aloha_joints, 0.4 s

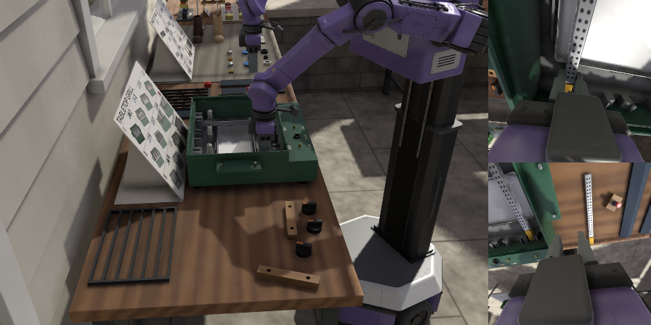R joints 161 49 3 124 -48 -63 74, 406 -331 197, 0 0 -100, -39 -92 0, 32. L joints 111 -14 22 69 -9 -52 28, 549 19 70, 0 0 -100, -39 -92 0, 20. Torso joints 808. Base. Camera 1127 1092 814, -36 -76 -53, -90 44 -2
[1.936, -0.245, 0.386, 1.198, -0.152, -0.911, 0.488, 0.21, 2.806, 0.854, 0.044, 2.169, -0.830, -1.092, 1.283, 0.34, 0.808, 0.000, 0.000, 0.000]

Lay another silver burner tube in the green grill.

[1.935, -0.246, 0.386, 1.198, -0.154, -0.910, 0.489, 0.34, 2.808, 0.866, 0.012, 2.188, -0.841, -1.086, 1.278, 0.44, 0.808, 0.000, 0.000, 0.000]
